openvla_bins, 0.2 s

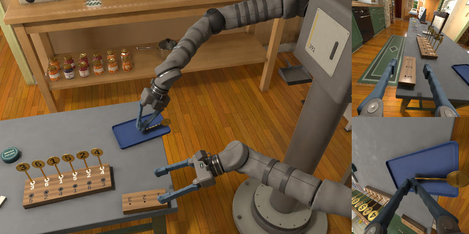R -136 37 1170, -44 77 46, 83 17 52, 0. L -45 208 917, -92 36 14, -16 -68 71, 80. Camera 1693, -2 -72 -69

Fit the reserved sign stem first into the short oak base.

134 126 130 106 167 151 37 121 135 133 128 128 128 153
